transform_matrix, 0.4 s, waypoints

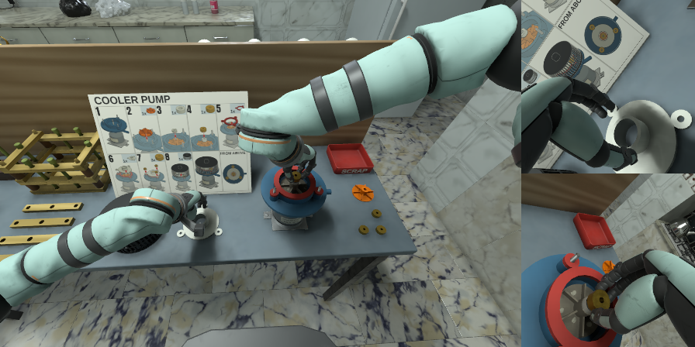R 459 -100 182, 0 0 -100, 50 -87 0, 15, tips 10 25 104, 20 54 105, 5 52 105. L 442 150 47, 0 0 -100, -99 17 0, 51, tips 13 -8 105, 20 -71 105, 5 -71 105. Base. Head -2 41. Camera 149 -3 551, 65 -3 -76, -4 -100 1
right matrix: 0.868 0.497 0.001 0.459 0.497 -0.868 0.001 -0.100 0.001 0.000 -1.000 0.182; gripper: 0.015; thumb: 0.010 0.025 0.104; index: 0.020 0.054 0.105; middle: 0.005 0.052 0.105
left matrix: -0.171 -0.985 -0.002 0.442 -0.985 0.171 0.001 0.150 -0.001 0.002 -1.000 0.047; gripper: 0.051; thumb: 0.013 -0.008 0.105; index: 0.020 -0.071 0.105; middle: 0.005 -0.071 0.105
base: 0.000 0.000 0.000
head: -0.041 0.717

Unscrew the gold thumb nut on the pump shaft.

right matrix: 0.154 0.988 0.000 0.460 0.988 -0.154 0.000 -0.099 0.000 0.000 -1.000 0.182; gripper: 0.001; thumb: 0.013 0.036 0.101; index: 0.018 0.046 0.103; middle: 0.006 0.046 0.103
left matrix: -0.171 -0.985 -0.002 0.442 -0.985 0.171 0.002 0.150 -0.002 0.002 -1.000 0.047; thumb: 0.012 -0.007 0.105
